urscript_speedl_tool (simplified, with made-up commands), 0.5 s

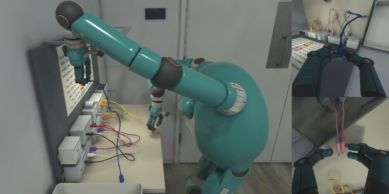R 48 655 1126, -5 100 3, -56 0 -83, 32, tips 0 -25 129, 12 24 130, -12 23 131. L -215 228 727, -7 89 45, -1 45 -89, 8, tips 0 13 144, 12 -13 146, -12 -13 147. Base. Camera 682, 0 38 93, 100 1 0

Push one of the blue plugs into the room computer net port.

right: speedl(in_tool([0.001, 0.001, 0.038, 0.00, 0.00, 0.00]), a=5)
right: rq_move(192)
right: set_thumb([0.000, 0.000, 0.000])
right: set_index([0.000, 0.000, 0.000])
right: set_middle([0.000, 0.000, 0.000])
left: speedl(in_tool([0.006, 0.005, 0.049, 0.00, 0.00, 0.00]), a=5)
left: rq_move(255)
left: set_thumb([0.000, 0.000, 0.000])
left: set_index([0.000, 0.000, 0.000])
left: set_middle([0.000, 0.000, 0.000])
set_base([0.000, 0.000, 0.000])
